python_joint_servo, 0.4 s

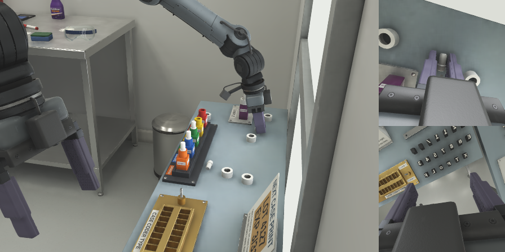R joints -19 -4 4 127 9 -87 -14, 379 -274 271, 34 0 -94, 0 -100 0, 94. L joints -3 31 3 58 -32 -37 46, 375 521 16, 23 8 -97, 34 -94 0, 21. Torso joints 759. Base. Camera 713 -544 586, -43 78 -46, 87 49 1
right.servo_j([-0.338, -0.065, 0.074, 2.211, 0.151, -1.520, -0.249])
right.gripper.move(0.094)
left.servo_j([-0.048, 0.535, 0.047, 1.007, -0.563, -0.637, 0.805])
left.gripper.move(0.021)
torso.move(0.759)
base.move(0.000, 0.000, 0.000)

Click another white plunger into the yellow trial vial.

right.servo_j([-0.336, -0.065, 0.074, 2.210, 0.151, -1.520, -0.249])
left.servo_j([-0.015, 0.549, 0.094, 1.028, -0.703, -0.739, 0.865])
left.gripper.move(0.024)
